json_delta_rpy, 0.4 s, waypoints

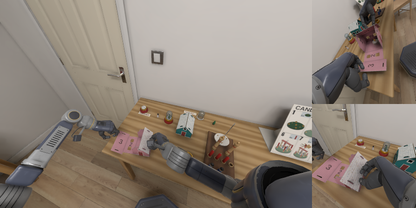R 389 -32 888, 18 53 -83, 94 -34 0, 11, tips 15 34 124, 24 60 125, 6 60 126, -10 41 66, -21 39 59. L 486 191 865, -5 -8 -100, -13 99 -8, 6, tips 17 -31 106, 18 -61 108, 6 -43 74, -10 -40 66, -21 -39 60. Base. Camera 115 -13 1438, 73 -12 -67, -17 -99 0

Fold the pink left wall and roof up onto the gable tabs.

{"right": {"position": {"x": 0.1, "y": 0.1, "z": -0.1}, "thumb": {"thumb_x": 0.3, "thumb_y": 0.4, "thumb_z": 0.1}, "index": {"index_x": -0.2, "index_y": 0.1, "index_z": 0.1}, "middle": {"middle_x": 0.0, "middle_y": -0.1, "middle_z": -0.1}, "ring": {"ring_x": 0.0, "ring_y": 0.1, "ring_z": 0.0}, "little": {"little_x": 0.2, "little_y": 0.0, "little_z": -0.2}}, "left": {"position": {"x": 6.0, "y": 14.4, "z": -15.5}, "rotation": {"roll": 0.4, "pitch": 1.5, "yaw": 17.6}, "grip": 0.02, "thumb": {"thumb_x": 0.0, "thumb_y": -2.7, "thumb_z": -1.9}, "index": {"index_x": 0.7, "index_y": 4.2, "index_z": -0.4}, "middle": {"middle_x": 0.0, "middle_y": 0.0, "middle_z": 0.5}, "ring": {"ring_x": 0.0, "ring_y": 0.0, "ring_z": 0.6}, "little": {"little_x": 0.1, "little_y": 0.0, "little_z": 0.0}}, "base": {"forward": 0.1, "left": 0.0, "turn_left": 0.0}}
